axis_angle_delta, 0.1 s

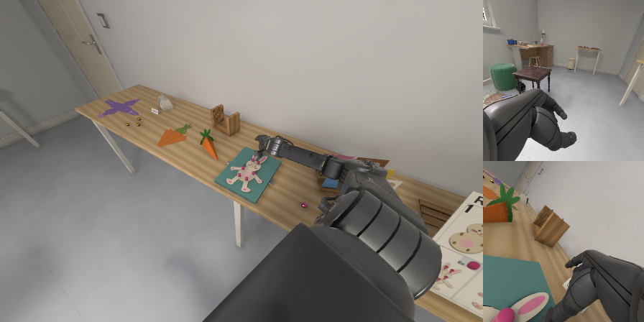R 547 -529 42, 35 -11 -93, 82 -45 36, 60, tips 13 -10 103, 13 89 104, 6 36 62, -8 34 56, -18 33 50. L 380 427 19, 56 -43 -71, -61 -79 -1, 14, tips 12 -20 105, 13 -58 105, 6 -37 62, -8 -34 55, -18 -33 50. Base. Head -40 46. Camera 113 -52 607, 53 -45 -72, -64 -77 0

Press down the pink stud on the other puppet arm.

right position: -0.3 -0.1 -0.1; rotation: -0.97 -0.23 -0.04 0.1; thumb: 0.0 0.0 0.0; index: 0.0 0.0 0.0; middle: 0.0 0.1 -0.1; ring: 0.0 0.0 -0.1; little: 0.0 0.0 0.0
left gripper: 1.4; thumb: 0.0 0.0 0.0; index: 0.0 0.1 0.0; middle: 0.0 0.0 -0.1; ring: 0.0 0.0 0.0; little: 0.0 0.0 0.0
head: 0.1 0.0
